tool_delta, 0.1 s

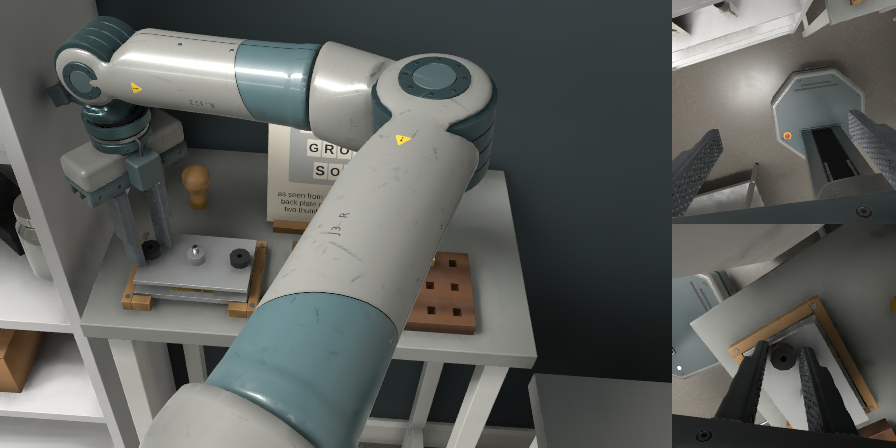R -196 657 586, 6 100 -5, 67 0 74, 32. L -424 378 412, 0 100 0, 98 0 -19, 128. Camera 1611, 4 72 70, 100 -6 0

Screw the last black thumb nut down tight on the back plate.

R500500500500500500468 L500500500500500500500
